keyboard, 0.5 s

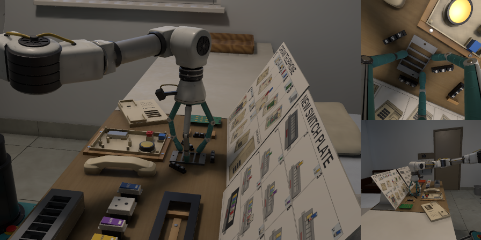R 33 500 946, 0 100 -3, 14 3 99, 55, tips 0 -40 200, 25 19 198, -24 19 198. Camera 1295, 1 40 92, 100 -2 0

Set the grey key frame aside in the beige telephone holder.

> a1 z27 thumb 0 -18 2 index 19 11 2 middle -20 11 2
